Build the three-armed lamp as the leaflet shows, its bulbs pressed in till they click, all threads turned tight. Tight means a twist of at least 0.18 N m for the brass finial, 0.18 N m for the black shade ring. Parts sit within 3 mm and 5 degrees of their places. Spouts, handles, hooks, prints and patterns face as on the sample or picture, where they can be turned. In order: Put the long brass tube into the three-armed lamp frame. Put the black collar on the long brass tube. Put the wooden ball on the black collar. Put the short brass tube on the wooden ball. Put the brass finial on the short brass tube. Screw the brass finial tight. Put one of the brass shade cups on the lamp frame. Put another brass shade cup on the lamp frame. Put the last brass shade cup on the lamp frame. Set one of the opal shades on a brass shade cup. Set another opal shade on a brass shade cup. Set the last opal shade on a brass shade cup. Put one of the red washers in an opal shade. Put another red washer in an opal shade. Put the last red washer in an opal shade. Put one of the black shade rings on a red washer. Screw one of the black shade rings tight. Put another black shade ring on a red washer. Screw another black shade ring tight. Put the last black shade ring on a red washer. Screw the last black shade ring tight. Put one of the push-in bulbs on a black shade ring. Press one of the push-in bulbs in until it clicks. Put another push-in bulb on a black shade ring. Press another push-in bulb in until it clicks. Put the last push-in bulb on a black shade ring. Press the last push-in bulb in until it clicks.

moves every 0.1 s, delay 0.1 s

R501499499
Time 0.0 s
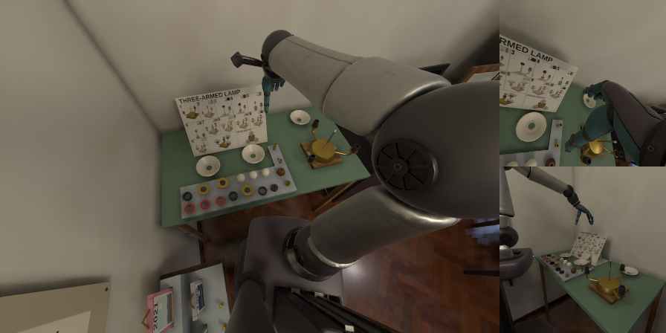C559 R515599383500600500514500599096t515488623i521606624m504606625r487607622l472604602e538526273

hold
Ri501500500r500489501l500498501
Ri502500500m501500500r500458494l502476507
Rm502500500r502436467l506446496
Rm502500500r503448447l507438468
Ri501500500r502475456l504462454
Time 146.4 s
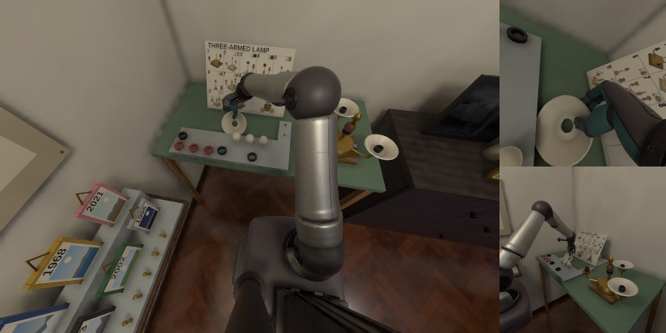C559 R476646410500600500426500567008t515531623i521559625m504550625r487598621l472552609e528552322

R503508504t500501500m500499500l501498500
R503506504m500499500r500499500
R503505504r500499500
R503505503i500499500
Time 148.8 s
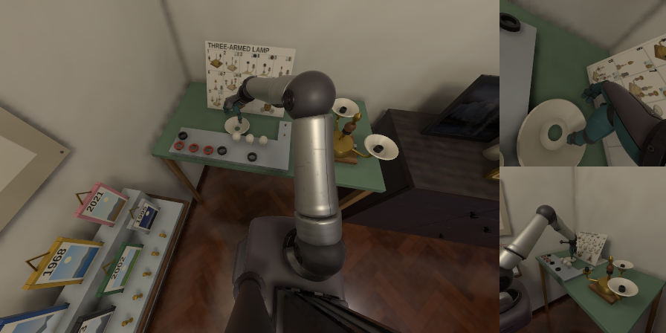C559 R477651414500600500426500567081t515497624i521594625m504592626r487626608l472589609e529556326

Rr500492507
R501496499t500493499i500508500m500509500r500501500l500508496
R501491498r500501500l500507496
R503487495t500491498i500508498m500510499r500504497l500508496
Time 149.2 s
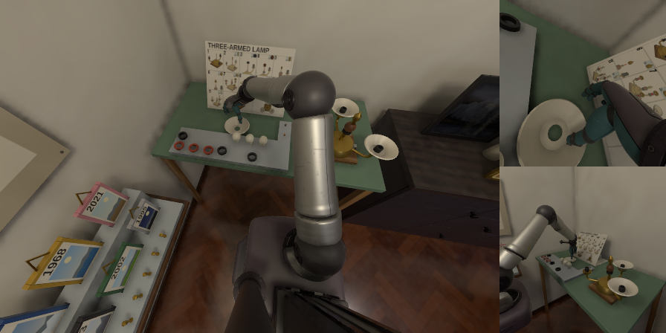C559 R477651414500600500426500567087t515496625i521599626m504598625r487621613l472597606e529556326

R507488489t500487494i500516491m500517492r500507493l499516489
R510491484t500482491i500517490m500517491l500515490
R512495481t498485492i500516490m500513492
R510497483t497492495l500505496
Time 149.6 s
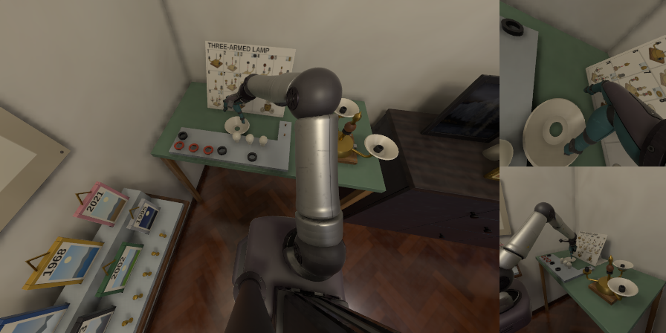C559 R479648411500600500426500567096t515480619i521614621m504616619r487629606l473610598e530553323

R507499489t500497498r500498502l499505495
Rt501499499r500495505l499505496
Rr500492507
hold
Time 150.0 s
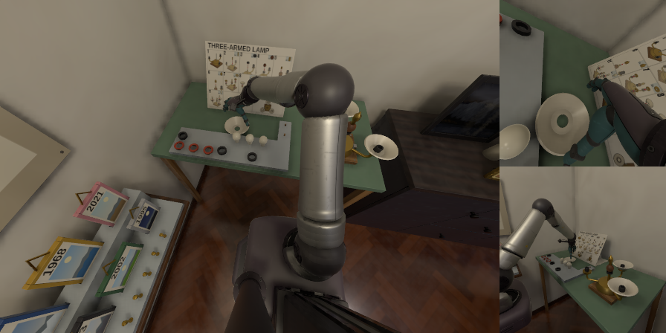C559 R482647407500600500426500567096t514472614i521621614m504622615r487629606l472616593e533550321

hold
R502499489500496500500
R503501481500492500500
R503505480500492500500
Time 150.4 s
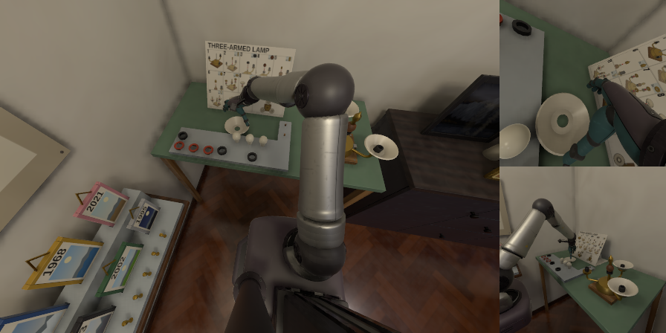C559 R482647407500600500425500566096t515472614i521621614m504622615r487622611l471618591e533550321

R502510486
R501514493500497501500
R501515497
R502515499
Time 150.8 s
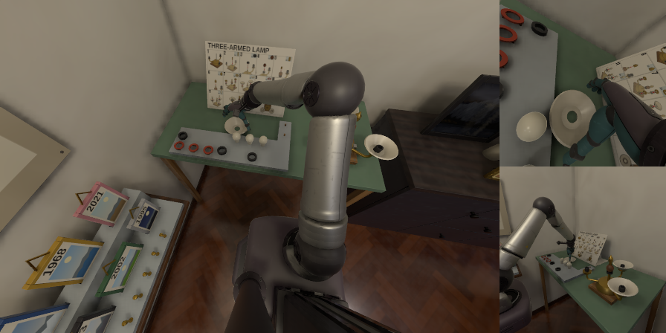C559 R482650402500600500420500561096t515472614i521621614m504622615r487622611l471618591e537549321

R500515499500500500500t500504502i500495504m500495504r500495504l500496504
R501512499t500505503
R501508499i500494504m500495504r500495504l500496504
Ri500493504m500494503r500495503l500495504
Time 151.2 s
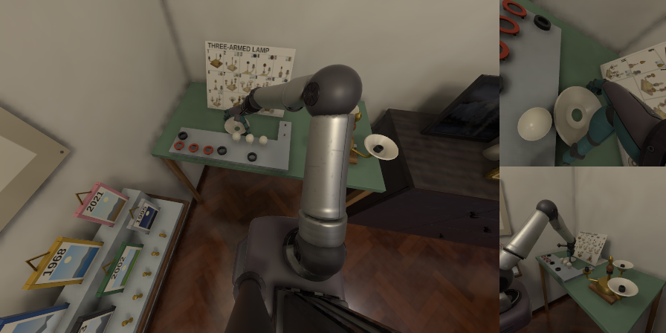C559 R482655401500600500420500560096t515474616i521618617m504619618r487619614l471616594e538552323

Ri500493504m500494504r500494503l500495504
Ri500499500m500494503r500494503l500495504
Rt500498498m500495503r500495503l500495503
Rm500494503l500496503
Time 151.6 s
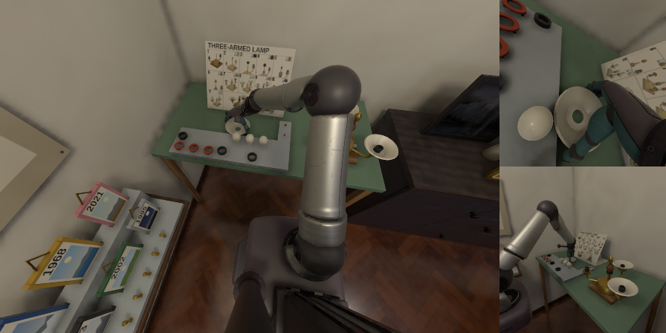C559 R482656402500600500420500560096t515476617i521613620m504612623r487612618l471610598e538552324

Rr500496502l501494504
Ri500501499m500495501r500496502l500496502
Rm500495500r500496501l501496502
Rm500495500r500496501l500496502
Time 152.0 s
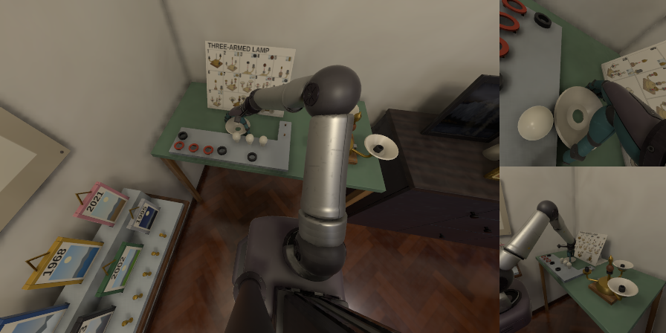C559 R482656401500600500420500560096t515474615i521614619m504606625r487608621l472603603e538552324

Ri500502499m501500500l500498501
Rt500505503i500499501m500500501r500500501l499505498
Rt500511505i499496502m500498501r500501500
Rt501514506i499493503m500495501r500498500
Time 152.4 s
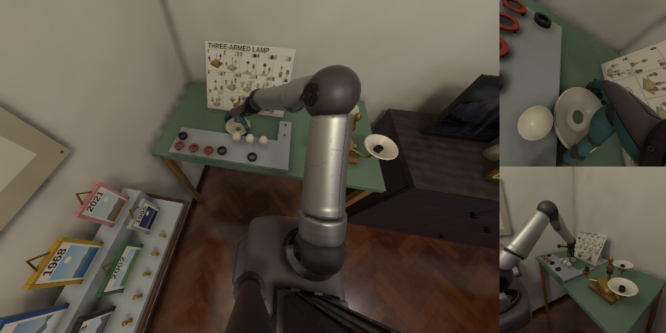C559 R482656401500600500420500560096t515474615i521616618m504604625r487605622l473598606e538552324

Rt500510504r500496501
R500500499t498508503m501492501r500494502
Rt497507502r501494502
R500498499t496506502i500495502
R500494499
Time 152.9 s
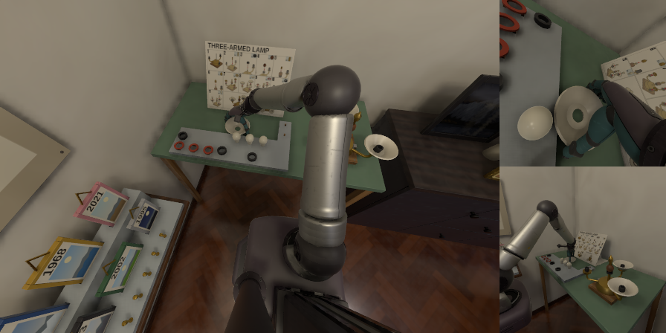C559 R482656402500600500420500560096t517479618i521613619m504605625r487607621l472602604e537552324

R500490499
R501487499
R501486499
R501487499t498505501m500495500
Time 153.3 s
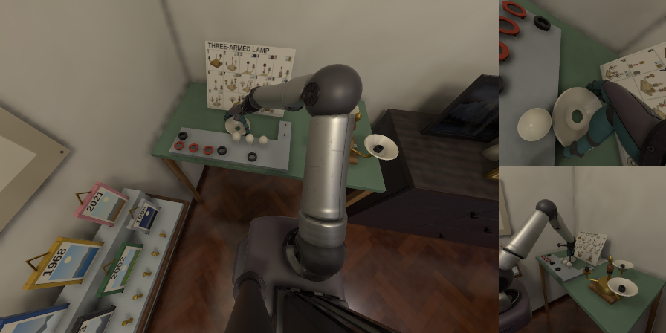C559 R482654402500600500420500560096t515481619i521610620m504601626r488604622l472602604e537551322

R501490499t502507502i500498501m500499500r500501499l500501500
R501493499
hold
Rt501502501r500499500
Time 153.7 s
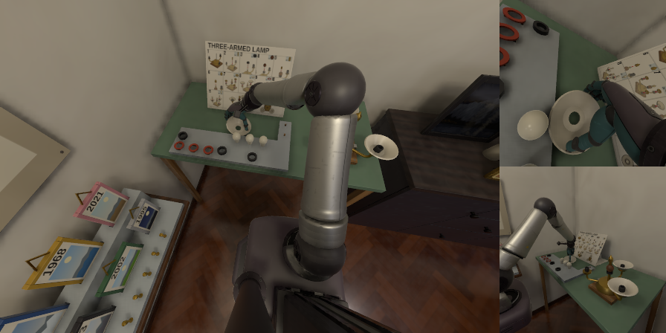C559 R482650401500600500420500560096t514489621i521608622m504597626r488602622l472602603e537549321

Rr500499500
hold
Rt500501500r500501500
hold
hold
Rr500499500
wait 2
Rr500501500
hold
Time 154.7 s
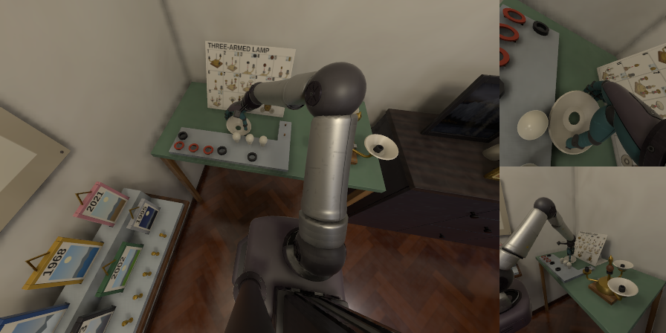C559 R482650401500600500420500560095t515492622i521607622m504598626r488602622l472603603e537549321

hold
Rr500499500
hold
hold
Rr500501500
hold
hold
Rr500499500
hold
hold
Rr500501500
hold
hold
Rr500499500
hold
hold
Rr500501500
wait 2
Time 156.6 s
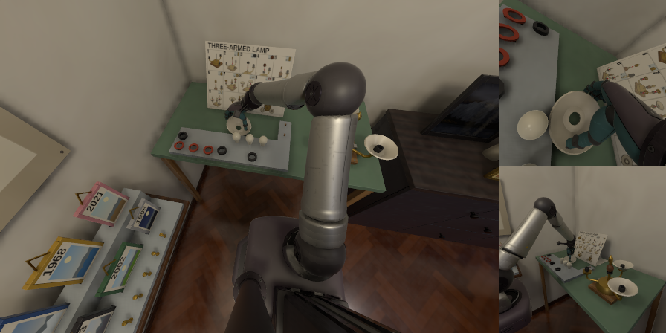C559 R482650401500600500420500560095t515492622i521607622m504598626r488603622l472603603e537549321

Rr500499500
hold
hold
Rr500501500
hold
hold
Rr500499500
hold
hold
Rr500501500
hold
hold
Rr500499500
hold
hold
Rr500501500
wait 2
Rr500499500
hold
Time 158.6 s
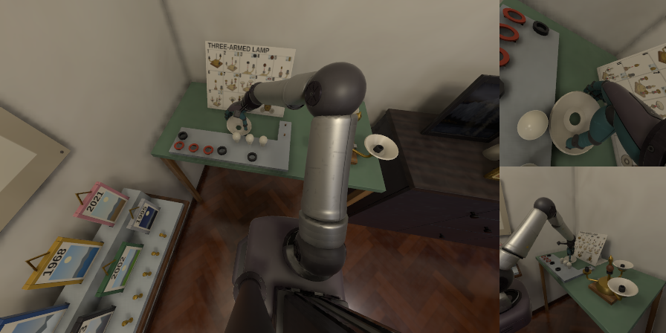C559 R482650401500600500420500560095t515492622i521607622m504598626r488602622l472603603e537549321

hold
Rr500501500
hold
hold
Rr500499500
hold
hold
Rr500501500
hold
hold
Rr500499500
hold
hold
Rr500501500
hold
hold
Rr500499500
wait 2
Rr500501500
hold
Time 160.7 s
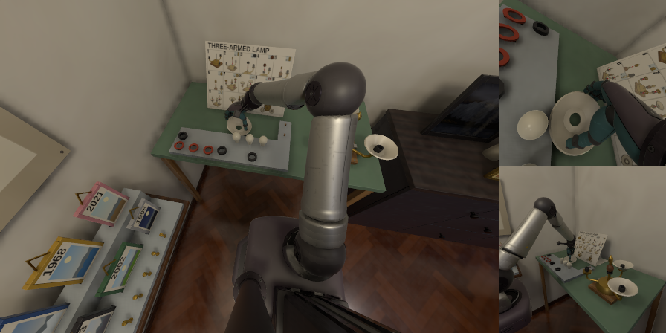C559 R482650401500600500420500560095t515492622i521607622m504598626r488603622l472603603e537549321

hold
Rr500499500
hold
hold
Rr500501500
hold
hold
Rr500499500
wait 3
Rr500501500
hold
hold
Rr500499500
hold
hold
Rr500501500
hold
hold
Rr500499500
hold
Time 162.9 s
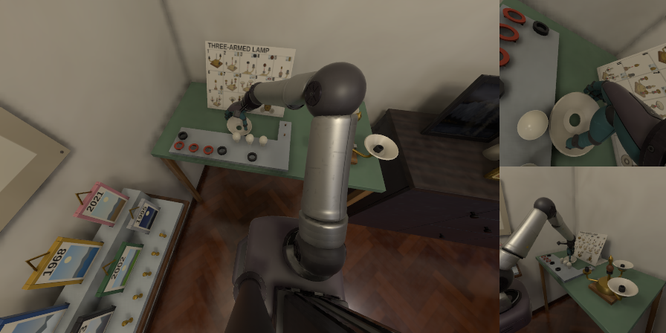C559 R482650401500600500420500560095t515492622i521607622m504598626r488602622l472603603e537549321

hold
Rr500501500
hold
hold
Rr500499500
hold
hold
Rr500501500
hold
hold
Rr500499500
hold
hold
Rr500501500
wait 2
Rr500499500
hold
Rt500499500
Rt500493498i500505497m500508497r500507497l500505497
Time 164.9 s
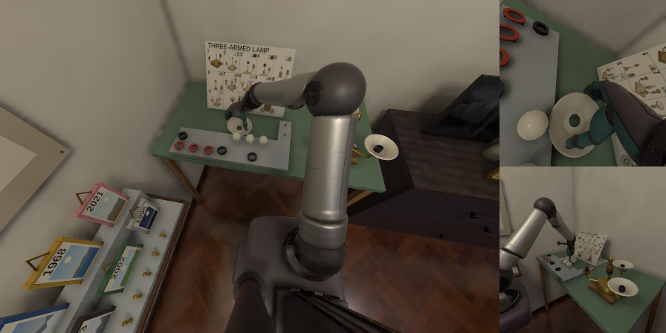C559 R482650401500600500420500560095t515492622i521607622m504598626r488602622l472603603e537549321

Rt500484494i500512494m500520492r500514494l499512491
Rt500480491i500516491m500524489r500517491l500514489
Rt500484492m500519490r500513493
Rr500511493
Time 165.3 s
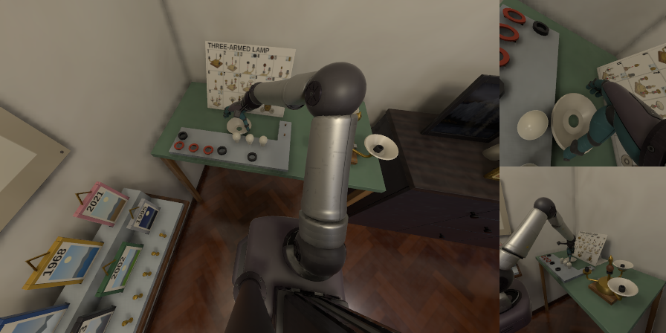C559 R482650401500600500420500560096t515474615i521620615m504618618r488617615l472613596e537549321

R501498499t500494495i500507494m500508493r500511492l498508492
R501494499501498500500t500494494r500509493
R503490498501495501500t500496495
R505490497501490502500l499504496
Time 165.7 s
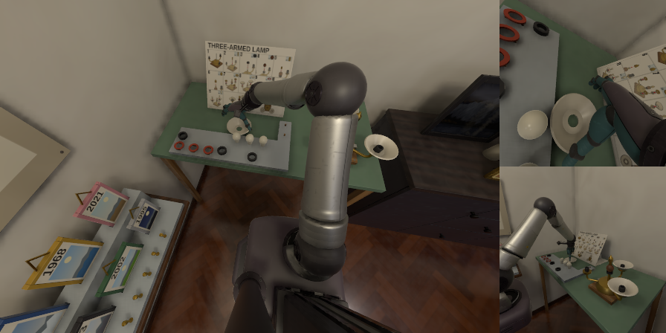C559 R482649401500600500419500559096t515465608i521628608m504628610r488629606l470622588e537549321

R508493496502487503500
R508497496502486504500
R508498496502488503500
R505498497501492502500
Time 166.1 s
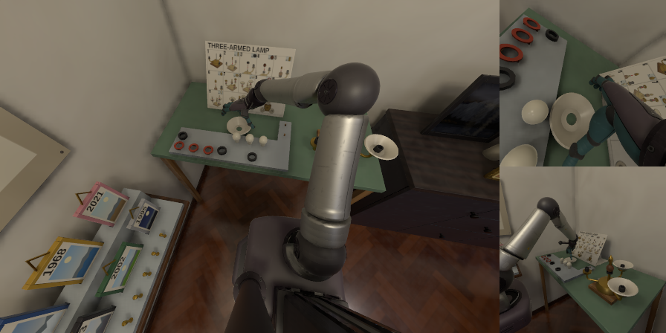C559 R484647401496600502412496547096t515465607i521629608m504629609r488630605l470623586e543550321

hold
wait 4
R501500499
hold
R501500498
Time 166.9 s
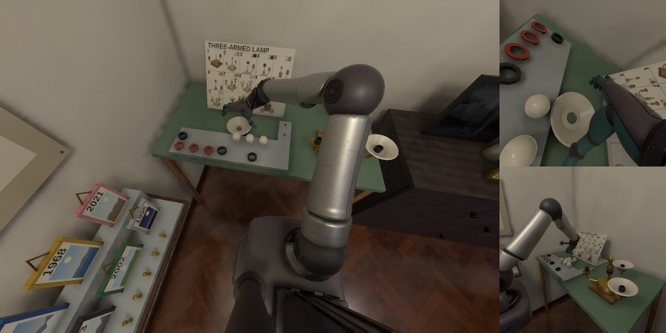C559 R485647400495600502410495542096t515465607i521629608m504629609r488630605l470623586e547551322

hold
hold
hold
R501505500498498496500t500499499i500501499m500501499r500501499l499502498
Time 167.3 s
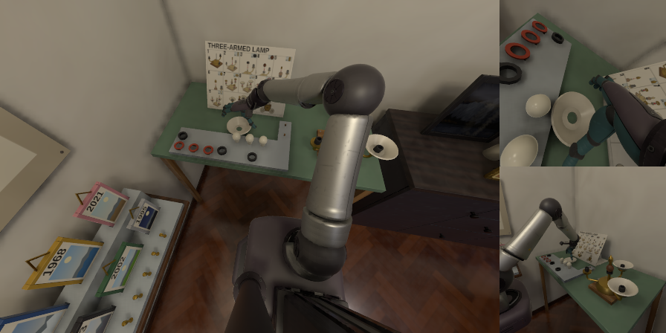C559 R485647400495600502410495543096t515465607i521629608m504629609r488630605l470623586e547551322

R501511500496497492500
R501516500496497491500
R501516500497498494500e483508508
R501515499
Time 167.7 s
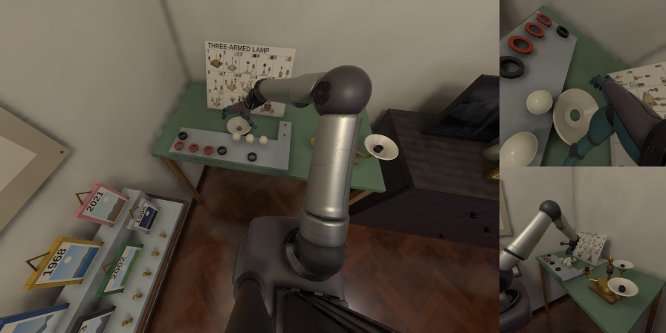C559 R486651400503600499408503540096t515464606i521630607m504630608r488631604l469625583e543552324

R502513499
R503511498
R505508497
hold
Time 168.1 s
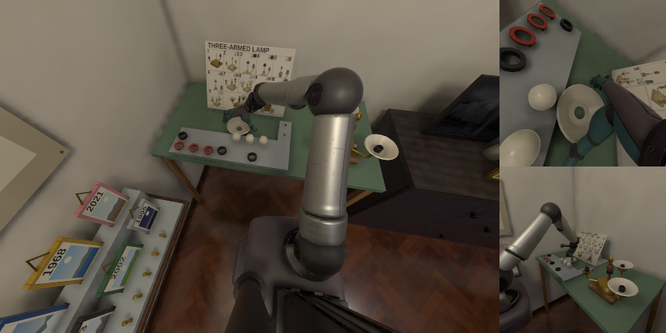C559 R486656400504600498408505539096t515464606i521630607m504630608r488631604l469625583e541554326

R503501498
R501500499
Rt500504504i500495504m500495504r500494505l502496505
Rt500504505
Ri500495504m500496504
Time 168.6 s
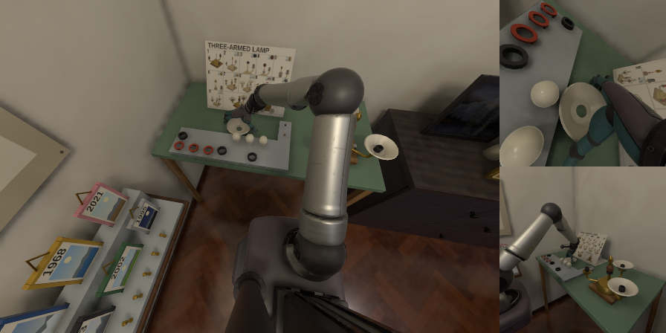C559 R487657400504600498408505539096t515464607i521629607m504629609r488630605l469624584e541555326

Rt500503503i500496504m500496504r500495504l501495505
Rt500503502i500496503m500496504r500495504l501495505
Rt500503502i500496504m500495504r500495504
Rt500503502i500495504m500495504r500495504l501497503
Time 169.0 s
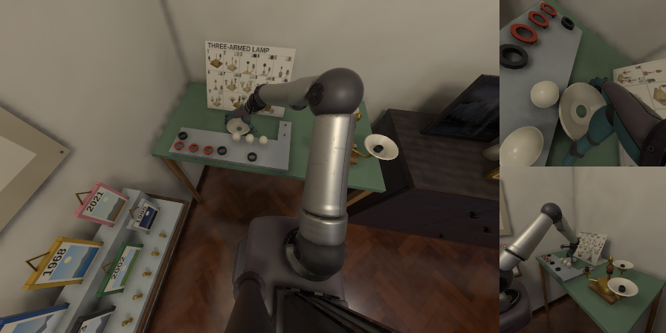C559 R487657400504600498408505539096t515469612i521623613m504623614r488623611l471618591e541555326

Rt500503502i500495504m500495504r500495504l500496504
Rt500503502i500493504m500495503r500495504l500496504
Rt500503502i500493504m500494503r500494504l500495504
Rt500504502m500494503r500494504l500495504
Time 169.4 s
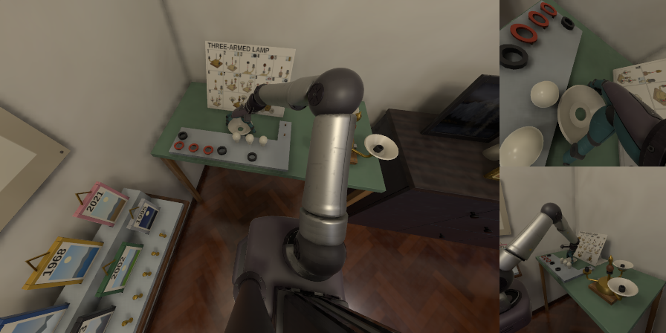C559 R487657400504600498408505539096t515473615i521617617m504617619r488617616l472613596e541555326

Rt500504502i500501499m500495503r500493503l500496503
Rt500504503m500496503r500493503l500496503
Rt500501501m500496503r500493502l500493504
R501499499t500498499m500495502r499500500l500494504
